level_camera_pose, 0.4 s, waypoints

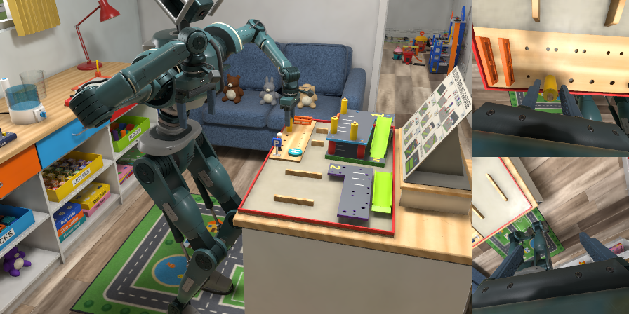R -119 453 1127, -1 100 0, -58 -1 -81, 110. L 208 739 1749, 0 100 -1, -46 0 -89, 38. Base. Camera 800, -1 46 89, 100 3 0
R470613532499600500442499419110 L552685687500600499454500411038 B500500500

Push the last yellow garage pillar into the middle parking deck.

R470613532500600499443499418110 L552685687500600499454499411000
